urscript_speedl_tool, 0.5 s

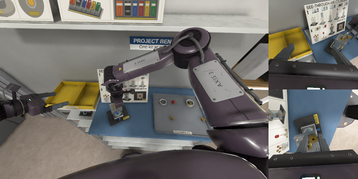R -94 534 306, 0 100 0, 24 0 -97, 30. L -402 399 274, 42 57 70, 86 0 -51, 110. Base. Camera 708, 0 76 65, 100 0 0

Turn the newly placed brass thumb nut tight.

speedl(in_tool([0.000, 0.000, -0.001, 0.00, 0.01, -1.95]), a=5) # right
rq_move(186) # right
speedl(in_tool([0.000, 0.000, 0.000, 0.00, 0.00, 0.00]), a=5) # left
rq_move(0) # left
set_base([0.000, 0.000, 0.000])
